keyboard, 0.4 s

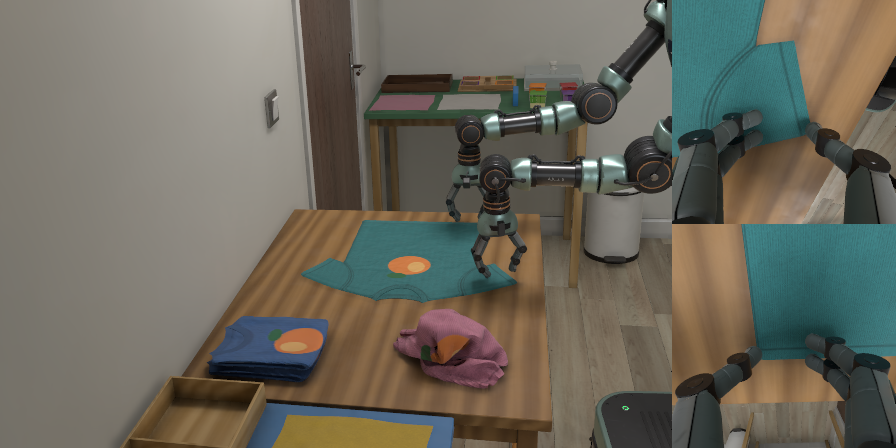R 304 821 1919, 0 100 0, -98 0 19, 44, tips 0 -31 145, 12 30 147, -12 30 147. L 323 822 1601, 6 100 3, 100 -6 5, 43, tips 0 31 146, 12 -30 147, -12 -30 147. Base. Camera 861, -3 39 92, 100 7 0

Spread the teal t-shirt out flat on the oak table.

R> a1 f10 L> a2 f10 w1 j2
